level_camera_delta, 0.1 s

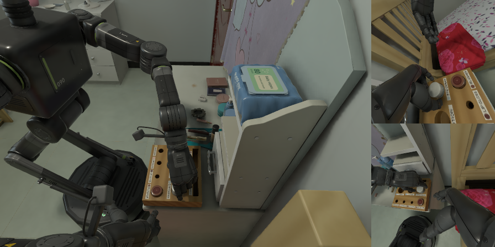R -127 475 188, -27 62 74, 86 49 -10, 96, tips 15 -12 123, 21 106 124, 4 106 125, -13 107 122, -28 104 102. L -24 573 296, 1 100 -1, -23 1 97, 37, tips 15 -11 124, 15 -82 126, 6 -43 74, -10 -41 65, -22 -40 58. Base. Camera 639, 0 71 71, 100 0 0

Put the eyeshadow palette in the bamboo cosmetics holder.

R500500500 L503479512501500498499t500500500i500500500m499500500r500501500l500500500 B500500500
